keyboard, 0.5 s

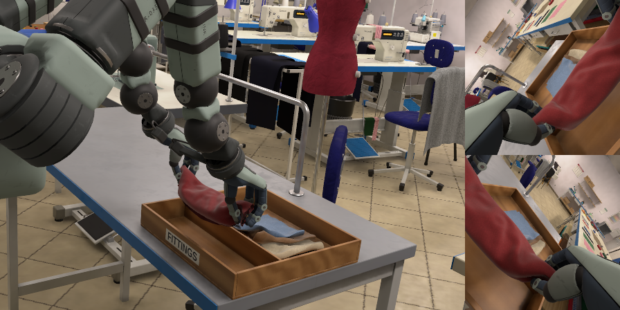R 54 421 983, 2 100 1, 78 -2 62, 0, tips 13 35 103, 18 48 105, 3 48 105, -11 44 102. L -61 418 1144, 2 100 0, -83 2 -56, 0, tips 13 -35 104, 17 -47 106, 3 -47 105, -11 -42 102. Base. Camera 1354, 3 30 95, 100 -9 0

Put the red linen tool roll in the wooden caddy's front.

R> f11 s2 x1 L> f11 s1
